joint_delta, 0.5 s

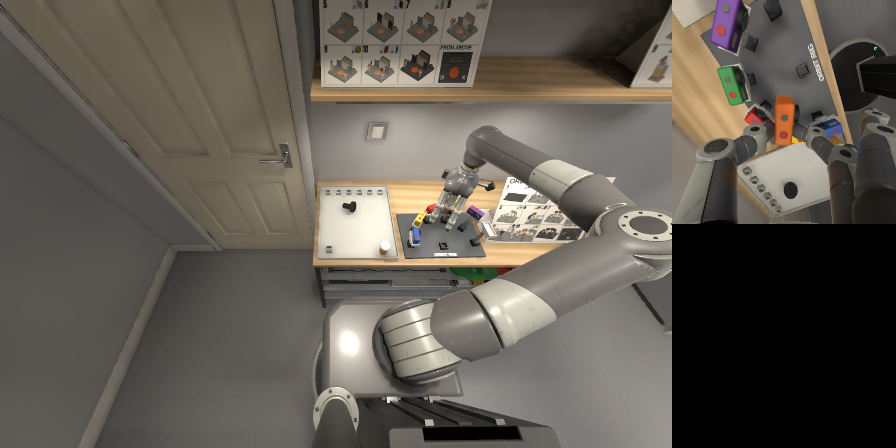R joints 76 68 76 96 141 -93 69, 552 -281 202, -5 2 -100, -88 47 5, 18, tips 0 -22 175, 30 106 172, 0 19 177, -30 98 176. Torso joints 884. Base. Camera 10 156 901, 55 -1 -84, -1 -100 0

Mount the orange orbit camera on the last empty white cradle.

R558450421412574539723485t500516493i500500500m500475489r500500500 B500500500
